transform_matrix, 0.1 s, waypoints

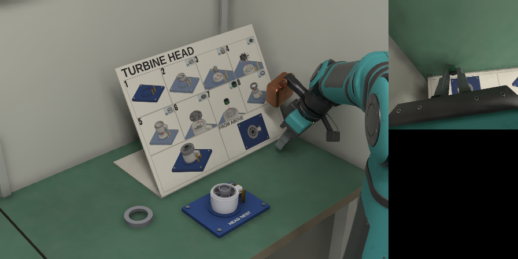R 349 -357 32, 49 -8 -87, 16 99 -1, 19. Camera -79 820 787, 43 -75 -50, -87 -50 -1
matrix: -0.858 0.159 0.488 0.349 0.135 0.987 -0.084 -0.357 -0.495 -0.006 -0.869 0.032; gripper: 0.019

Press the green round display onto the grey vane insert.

matrix: -0.822 -0.318 0.472 0.352 -0.273 0.948 0.162 -0.301 -0.499 0.004 -0.867 0.035; gripper: 0.010
